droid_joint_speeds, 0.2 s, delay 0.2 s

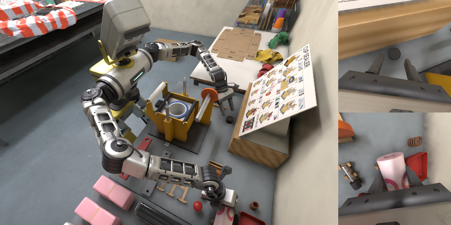R joints 96 35 -117 61 93 -46 -61, 664 -288 41, 47 1 -88, 88 0 47, 58. L joints 76 53 -84 103 67 -54 24, 548 182 61, 51 -30 -81, -50 -87 1, 56. Torso joints 258. Base. Camera 565 -502 749, -34 58 -74, 89 46 -5

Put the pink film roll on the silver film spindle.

[0.11, 0.04, 0.04, 0.07, 0.00, -0.12, 0.00, 0.53, 0.00, 0.01, 0.00, 0.01, 0.00, 0.00, 0.00, 0.49, 0.000, 0.000, 0.000, 0.00]
